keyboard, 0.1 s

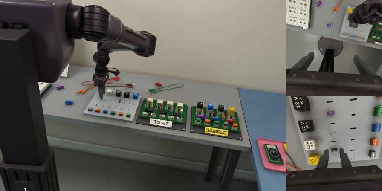R -179 786 1277, 0 100 0, -18 0 -98, 29. L -309 410 1142, 0 100 0, 100 0 -5, 110. Base. Camera 824, 3 52 85, 100 -6 0

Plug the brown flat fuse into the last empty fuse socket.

R> f1
